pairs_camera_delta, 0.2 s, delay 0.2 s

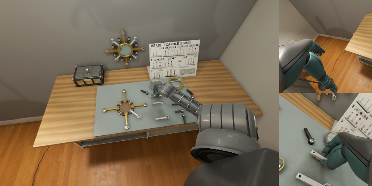R 128 15 949, -1 59 81, -15 -80 58, 6, tips 15 35 124, 24 56 126, 6 56 125, -10 41 62. L -404 250 279, 0 59 81, 93 30 -22, 96, tips 15 12 123, 21 -106 124, 4 -106 125, -13 -107 122. Base. Head -68 54. Camera 815, 0 -59 -81

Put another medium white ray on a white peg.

R: position x=-29 y=-15 z=-27 rotation rx=+1.7 ry=-3.9 rz=-6.4 grip=-6 thumb thumb_x=+1 thumb_y=+10 thumb_z=-3 index index_x=-1 index_y=-4 index_z=-1 middle middle_x=+0 middle_y=-4 middle_z=-2 ring ring_x=+0 ring_y=+0 ring_z=-3 | L: position x=+0 y=+0 z=+0 | base forward=+0 left=+0 turn_left=+0.0
